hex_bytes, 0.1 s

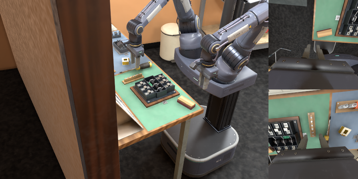R 1 948 1354, 0 100 1, -49 -1 87, 40. L 322 888 1090, 0 100 0, -47 0 88, 20. Base. Camera 1915, 0 64 77, 100 0 0

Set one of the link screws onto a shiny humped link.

7CF7FC813800800800AC0800800800800800800D13800800800
